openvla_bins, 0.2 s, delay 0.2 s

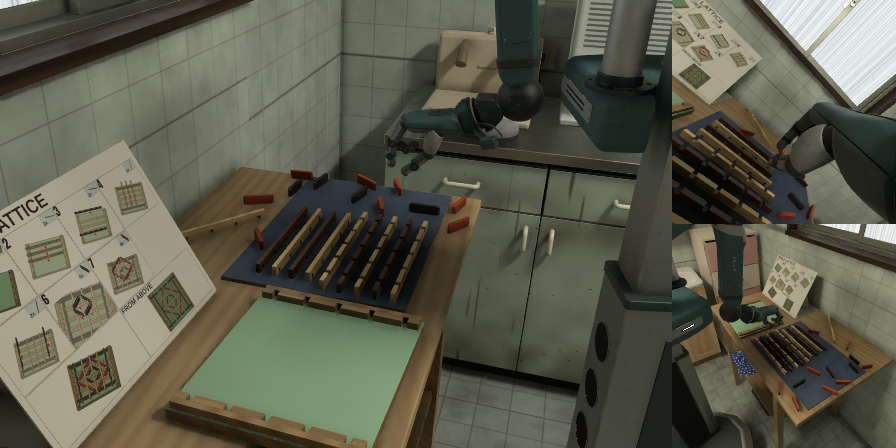R 114 -107 1241, -43 74 52, -85 -52 4, 4, tips 15 33 124, 16 60 125, 6 44 75. Base. Camera 662, 1 -89 -45

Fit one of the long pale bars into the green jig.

128 140 134 128 128 128 12 128 128 128 128 128 128 128 128 128 128 128 128
